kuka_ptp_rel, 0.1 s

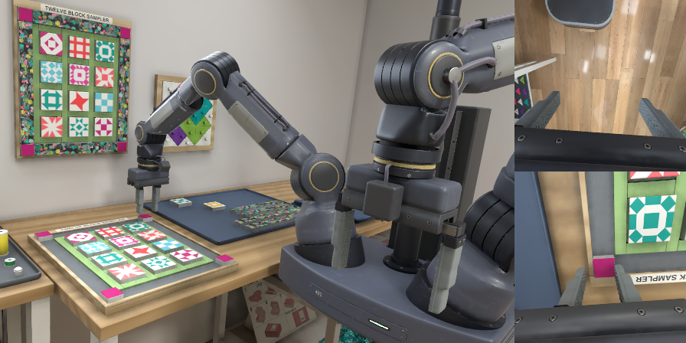R joints 36 36 -51 80 28 57 -1, 235 -669 53, 0 0 -100, 100 5 0, 39. L joints -16 15 1 100 -20 72 25, 415 163 229, 0 0 -100, 0 100 0, 110. Torso joints 503. Base. Camera 829 351 421, -70 -69 -19, -71 70 9

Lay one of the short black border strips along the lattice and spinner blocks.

R: PTP_REL {A1 1.32, A2 -1.78, A3 0.25, A4 1.87, A5 -0.64, A6 -0.71, A7 -5.63}
